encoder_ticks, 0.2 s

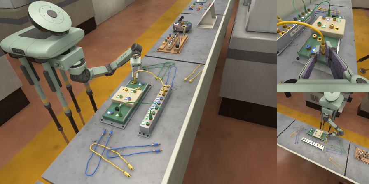R joints -94 61 53 107 56 100 50, 579 190 96, 28 -81 -51, -95 -32 -1, 14. Torso joints 591. Base. Camera 1174 -821 893, -39 67 -63, 90 43 -9
973,2739,2654,3265,2684,3190,2619,14,591,0,0,2048

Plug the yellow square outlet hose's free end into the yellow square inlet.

973,2737,2655,3268,2683,3189,2618,0,590,0,0,2048
